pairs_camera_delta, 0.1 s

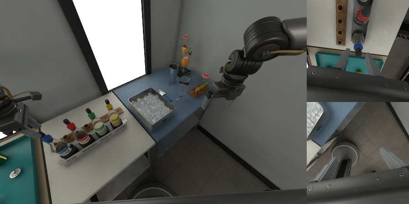R 288 14 512, 0 68 73, 99 -11 10, 110. L -461 113 439, 0 68 74, 57 60 -56, 42. Base. Camera 667, 0 -68 -74

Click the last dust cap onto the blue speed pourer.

R: position x=+0 y=+0 z=+0 | L: position x=-4 y=-31 z=+5 rotation rx=+0.0 ry=+0.0 rz=+0.0 grip=+16
